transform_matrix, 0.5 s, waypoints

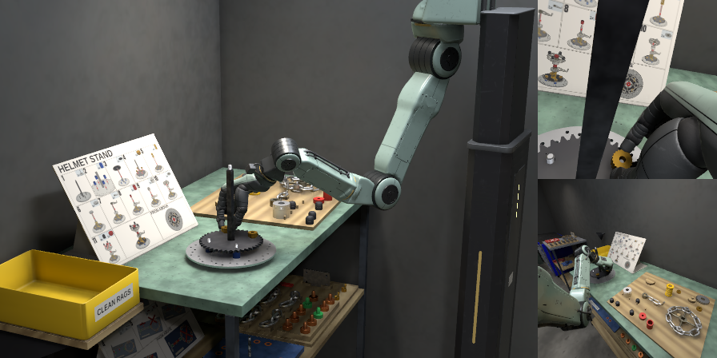R 483 473 65, 14 31 -94, 94 -33 4, 10, tips 19 36 148, 21 76 150, 8 54 76, -14 52 68. Camera -607 2163 763, 48 -84 -27, -87 -49 0
matrix: 0.298 0.943 0.145 0.483 0.892 -0.329 0.310 0.473 0.341 0.036 -0.940 0.065; gripper: 0.010; thumb: 0.019 0.036 0.148; index: 0.021 0.076 0.150; middle: 0.008 0.054 0.076; ring: -0.014 0.052 0.068

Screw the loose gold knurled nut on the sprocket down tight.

matrix: -0.204 0.978 -0.042 0.485 0.917 0.206 0.342 0.474 0.343 0.031 -0.939 0.065; gripper: 0.014; thumb: 0.019 0.033 0.149; index: 0.021 0.078 0.150; ring: -0.014 0.052 0.067
